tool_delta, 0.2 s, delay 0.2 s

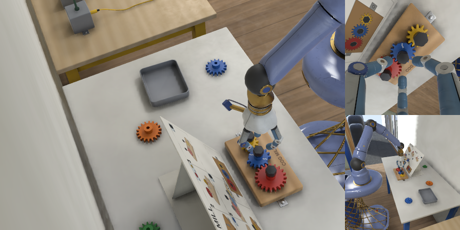R 100 1189 842, 0 100 0, 85 0 53, 41, tips 0 -29 147, 25 14 146, -24 14 146. Base. Camera 1300, -9 78 62, 99 11 0

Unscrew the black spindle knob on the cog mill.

R501500533500500500493t500506500i496498500m505498500 B500500500
